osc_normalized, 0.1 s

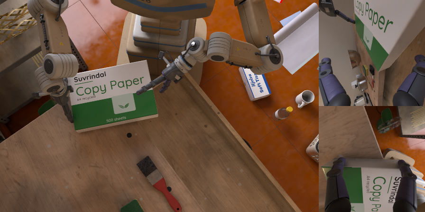R 529 -272 201, 2 -3 -100, -94 -33 0, 126, tips 0 -74 146, 0 74 146. L 475 13 237, 61 -65 -45, -32 31 -89, 126, tips 0 102 126, 0 -102 129. Camera 771 95 1323, -23 -3 -97, -14 99 0

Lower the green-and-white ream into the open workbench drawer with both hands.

[0.000, 0.000, 0.000, 0.000, 0.000, 0.000, -1.00, 0.000, 0.000, 0.000, 0.000, -0.004, 0.009, 0.000, 0.000, 0.000, 0.000, 0.000, 0.000, -1.00, 0.000, 0.000, 0.000, 0.000, 0.000, 0.000]
